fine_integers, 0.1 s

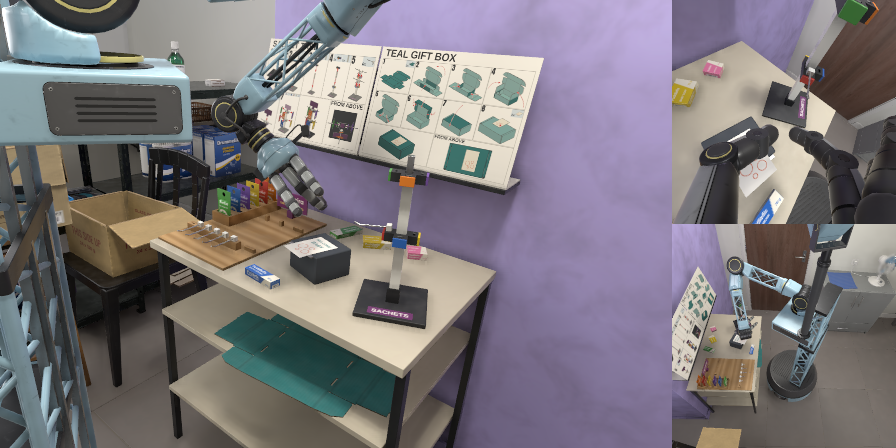R 481 214 212, 58 -50 -65, -45 -85 25, 13, tips 0 -20 176, 30 124 157, 0 17 178, -30 124 157. Base. Camera 111 -694 552, 39 84 -37, 92 -39 7
48060,21436,21151,24771,-4692,10109,1308,0,-1953,17582,3034,12429,15724,0,1685,17795,-3034,12445,15717,0,0,0

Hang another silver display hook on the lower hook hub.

44147,26177,19647,25423,-2934,10647,1354,0,-1984,17552,3034,12422,15728,0,1774,17808,-3034,12522,15701,2,-3,4
